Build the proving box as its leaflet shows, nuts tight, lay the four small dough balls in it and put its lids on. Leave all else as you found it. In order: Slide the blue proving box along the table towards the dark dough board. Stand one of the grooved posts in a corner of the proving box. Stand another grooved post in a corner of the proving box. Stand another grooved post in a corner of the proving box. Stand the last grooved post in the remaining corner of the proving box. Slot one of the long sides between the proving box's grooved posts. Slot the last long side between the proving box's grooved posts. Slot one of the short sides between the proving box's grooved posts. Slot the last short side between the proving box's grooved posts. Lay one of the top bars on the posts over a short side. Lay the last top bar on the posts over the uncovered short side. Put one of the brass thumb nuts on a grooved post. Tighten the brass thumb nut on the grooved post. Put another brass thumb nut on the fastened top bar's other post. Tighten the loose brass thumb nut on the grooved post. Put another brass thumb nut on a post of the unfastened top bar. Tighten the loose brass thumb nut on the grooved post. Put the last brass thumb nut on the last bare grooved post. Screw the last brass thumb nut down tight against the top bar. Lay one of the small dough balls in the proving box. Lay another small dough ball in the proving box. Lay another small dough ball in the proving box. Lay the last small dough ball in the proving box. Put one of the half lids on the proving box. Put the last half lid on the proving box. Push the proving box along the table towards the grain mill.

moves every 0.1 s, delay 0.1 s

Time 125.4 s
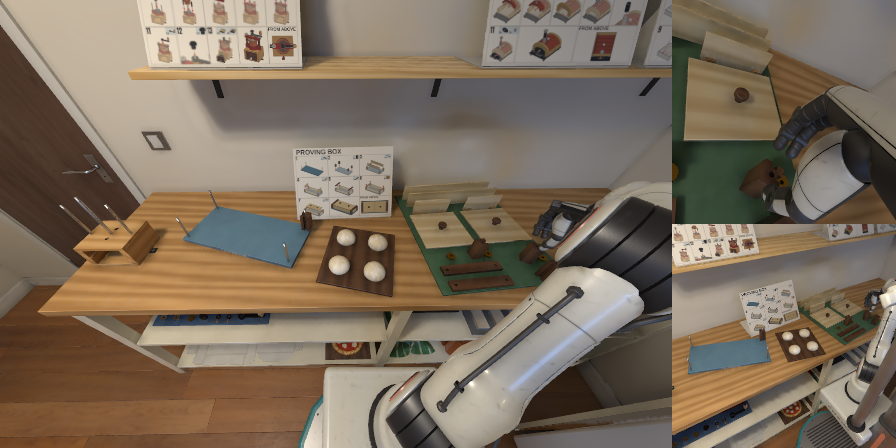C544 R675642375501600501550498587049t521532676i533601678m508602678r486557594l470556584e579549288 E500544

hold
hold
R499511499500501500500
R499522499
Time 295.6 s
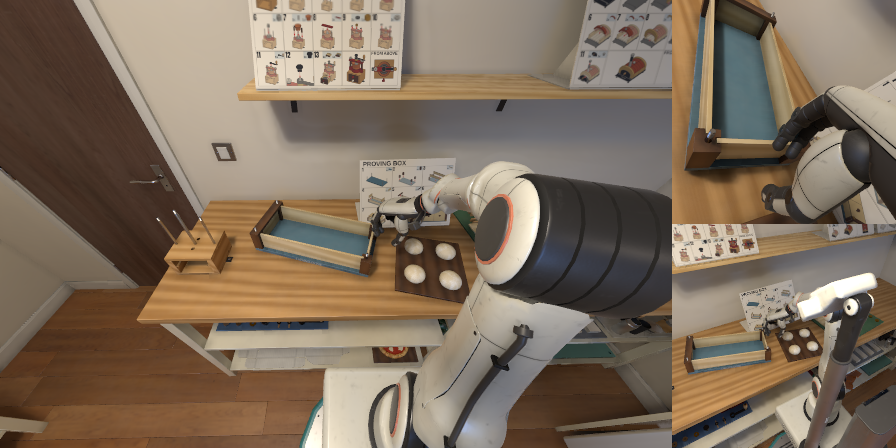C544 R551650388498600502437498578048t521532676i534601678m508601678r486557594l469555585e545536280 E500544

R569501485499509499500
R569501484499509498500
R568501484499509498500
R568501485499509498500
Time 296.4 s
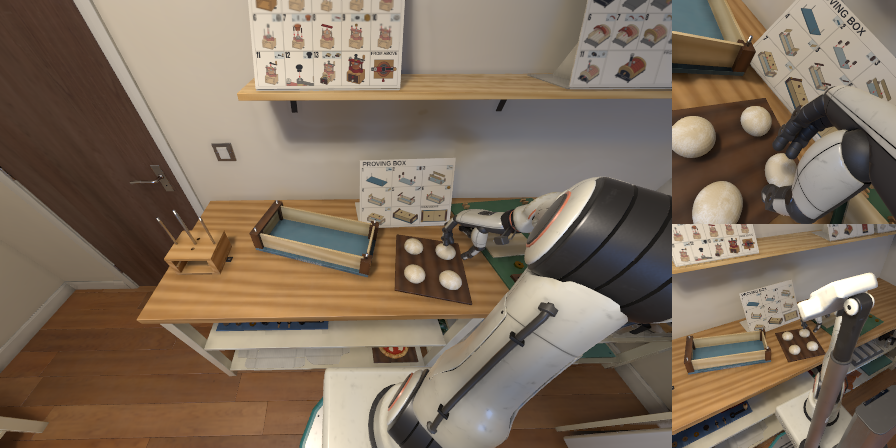C544 R609651374498600501460498592048t521532676i534601678m508601678r486557594l469555585e561540282 E500544

R568500485499509498500
R569500484499509499500
R569501484499509499500
R569501485500510498500
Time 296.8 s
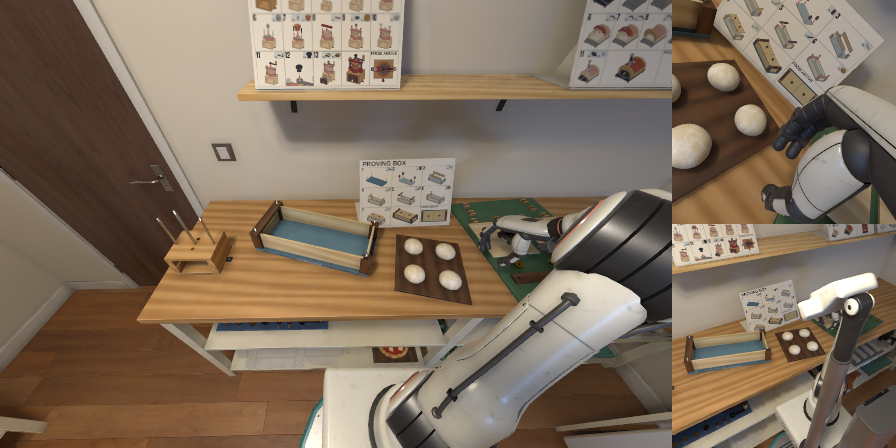C544 R638651367498600500473499596048t521532676i534601678m508601678r486557594l469555585e574545284 E500544

R568501486500510498500
R568502486500509498500
R561511491500507498500
R547524500500505498500
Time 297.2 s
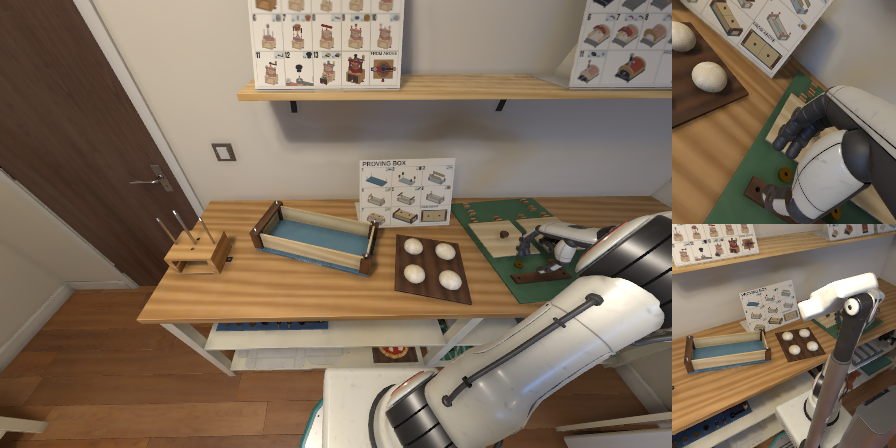C544 R668652360499600500486500599048t521532676i534601678m508601678r486557594l469555585e590555285 E500544

R528531505
R511528504500501498500
R502519502
R499508501
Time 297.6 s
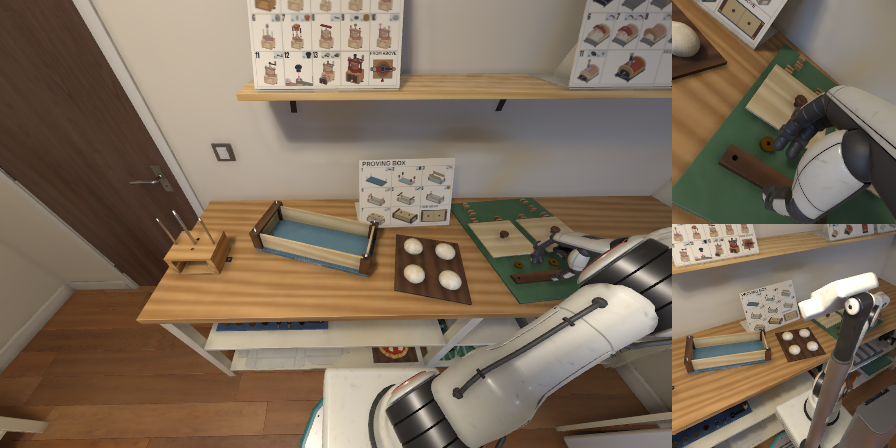C544 R681664360499600500491500600048t521532676i534601678m508601678r486557594l469555585e600567288 E500544

hold
hold
hold
hold
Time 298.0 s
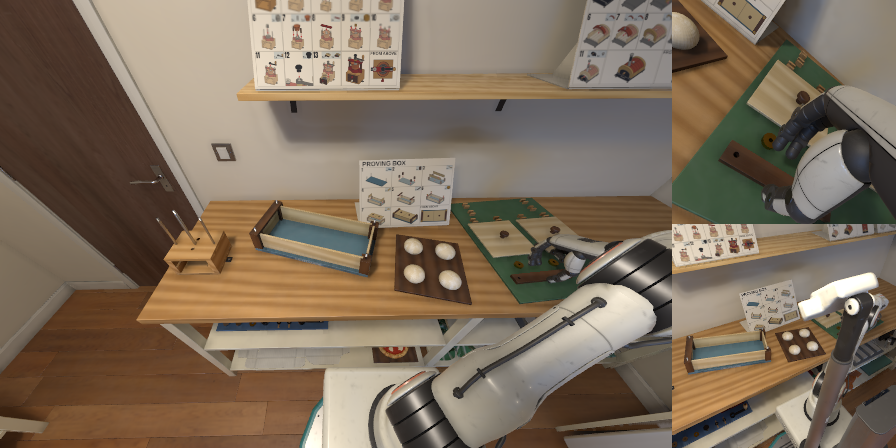C544 R682666360500600500491500600048t521532676i534601678m508601678r486557594l469555585e600567288 E500544

hold
R497500500
hold
hold
hold
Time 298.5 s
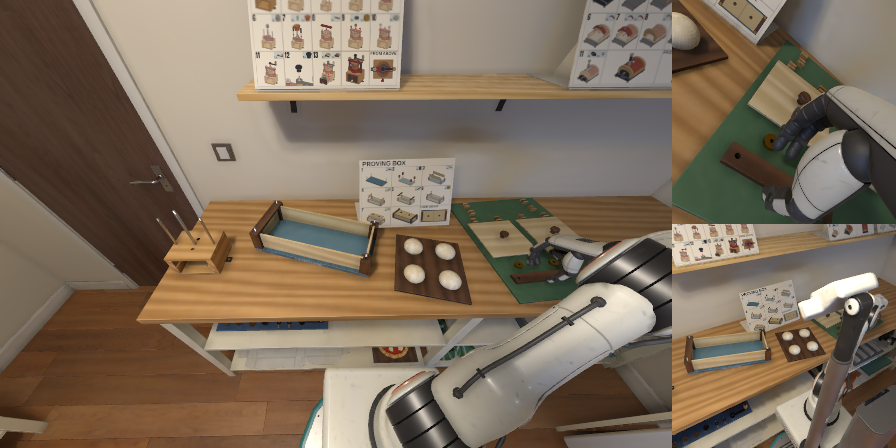C544 R681666361500600500491500600048t521532676i534601678m508601678r486557594l469555585e600567288 E500544

R510499501
R519499502
R520499502
R515499502
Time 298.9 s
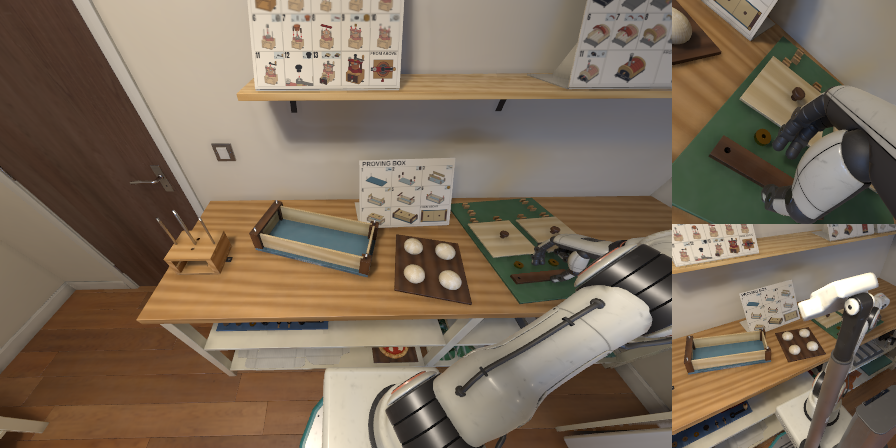C544 R686666361500600500491500600048t521532676i534601678m508601678r486557594l469555585e603571289 E500544

R508499501
hold
hold
R499498499
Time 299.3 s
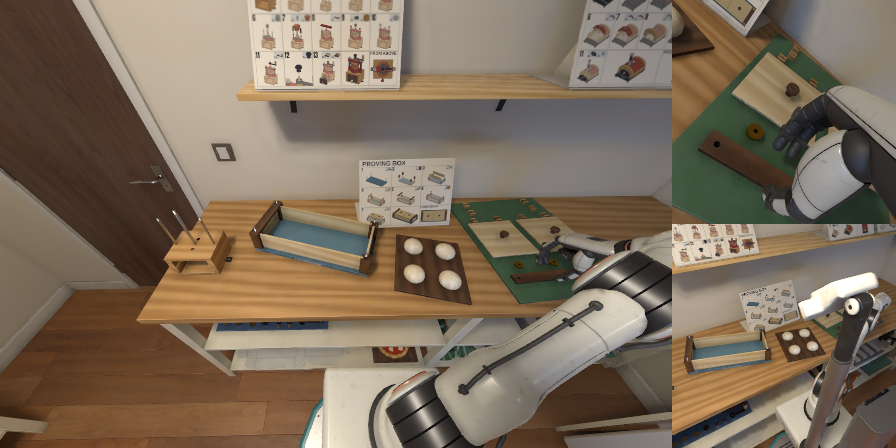C544 R690666362500600500491500600048t521532676i534601678m508601678r486557594l469555585e606576290 E500544

hold
hold
R499508499
R499517499
R499523500
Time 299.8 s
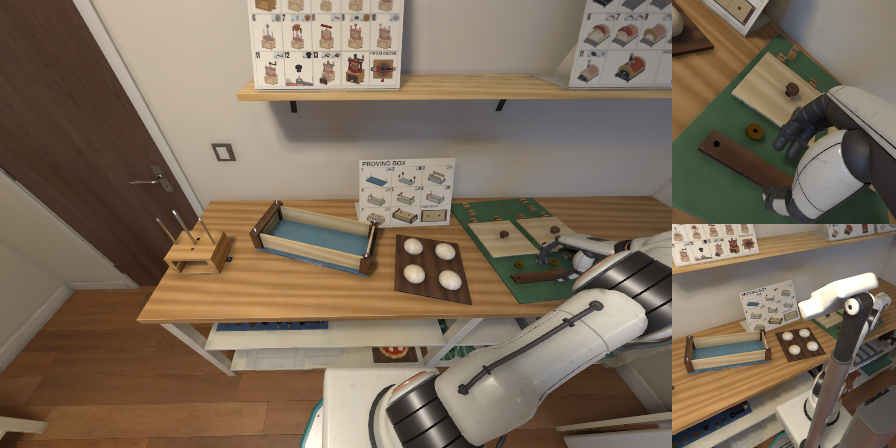C544 R690667362500600500491500600048t521532676i534601678m508601678r486557594l469555585e606576290 E500544

R499521500
R499517499
R499511499501500500500
R499506499
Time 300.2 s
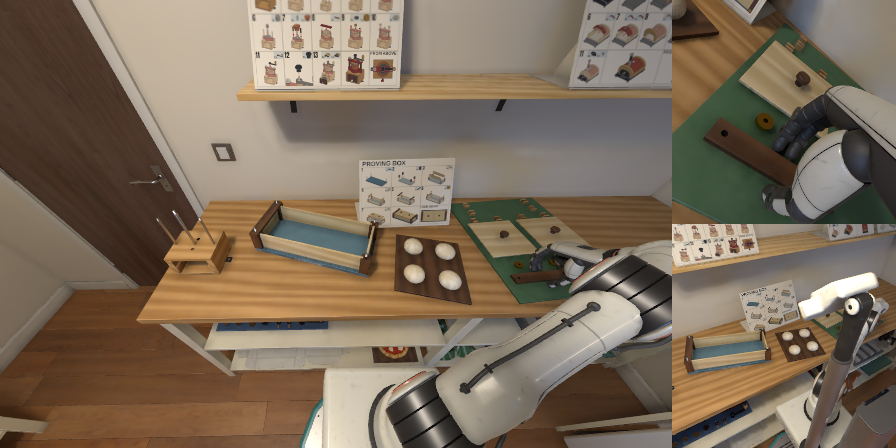C544 R690677362500600500491500600048t521532676i534601678m508601678r486557594l469555585e608579291 E500544

Ri500501500
Rt500504500i500494500m500495500
hold
Rt500505500m501495500
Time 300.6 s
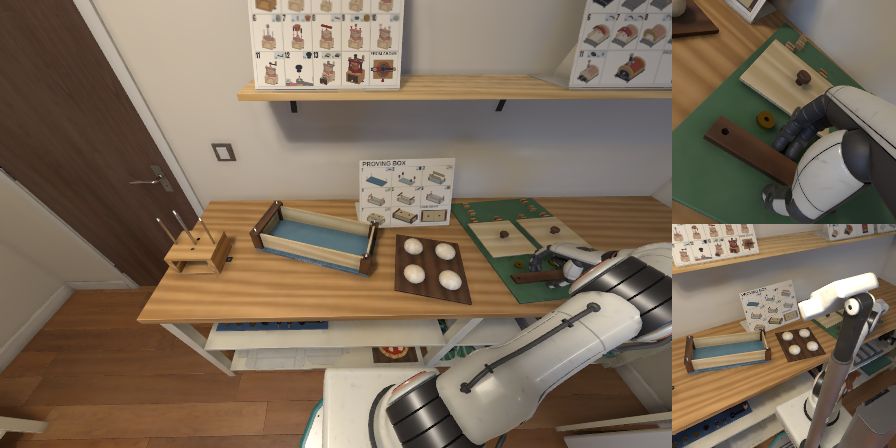C544 R690677362500600500491500600047t521532676i534600678m508600678r486557594l469555585e608579291 E500544

Rt500505500i500493499m501495500
Ri500493500m500495500
Rt500505500i500494500m500495500
Rt500505500i500495500m500495500
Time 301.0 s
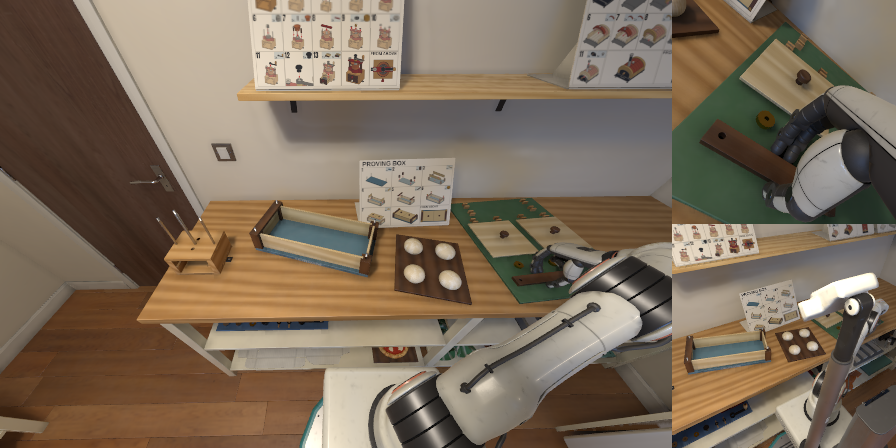C544 R690677362500600500491500600036t522535677i534592678m509593678r486557594l469555585e608579291 E500544

Rt500501500i500498500m500495500
Rt500508499i499496499m500498499
Rt501520495i498491497m499493497r500501497l501501497
Rt503533490i498485495m499488494r500500496l501501496
